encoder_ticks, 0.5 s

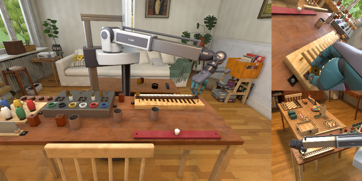R joints -41 84 286 -28 -108 130, 652 394 70, 0 0 -100, -2 -100 0, 18, tips 17 32 122, 24 64 123, 7 66 123, -8 29 65, -16 31 56. Torso joints 706. Base. Camera 1192 -207 426, -84 31 -44, 34 94 2
1576,2999,286,1725,821,3527,18,17,32,122,24,64,123,7,66,123,-8,29,65,-16,31,56,706,0,0,2048

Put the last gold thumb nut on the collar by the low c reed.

1562,2995,243,1651,956,3315,21,16,30,122,24,66,123,7,68,123,-8,30,65,-16,31,56,706,0,0,2048
